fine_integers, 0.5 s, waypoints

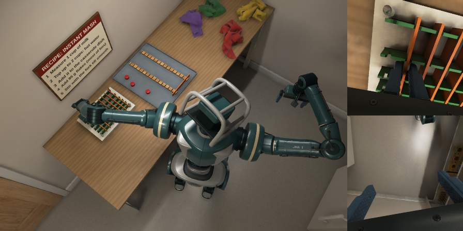R 313 -364 1161, 0 0 -100, 0 100 0, 110. L 62 709 850, 0 0 -100, 92 -38 0, 14. Base. Camera -414 -3 2379, 38 14 -91, 27 -96 -3
31305,-36450,116063,-1,31415,2,11000,6161,70944,84998,26097,17468,-57,1369,0,0,0

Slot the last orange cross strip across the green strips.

31320,-36445,116084,0,31415,1,11000,9075,67562,89365,26981,16015,-90,1517,6,-3,0
